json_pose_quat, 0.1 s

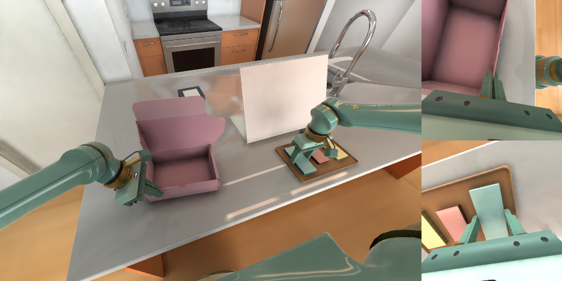R 372 -469 22, 0 0 -100, 3 100 0, 54. L 385 55 55, -7 -49 -87, -99 14 0, 3. Base. Camera 125 -26 521, 65 -22 -73, -32 -95 0
{"right": {"position": [0.372, -0.469, 0.022], "rotation": [0.002, -0.013, -1.000, 0.002], "gripper": 0.054}, "left": {"position": [0.385, 0.055, 0.055], "rotation": [0.196, 0.634, -0.729, 0.168], "gripper": 0.003}, "base": [0.000, 0.000, 0.000]}

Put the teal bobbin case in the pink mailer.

{"right": {"position": [0.373, -0.468, 0.025], "gripper": 0.044}, "left": {"rotation": [0.196, 0.633, -0.729, 0.169], "gripper": 0.000}}
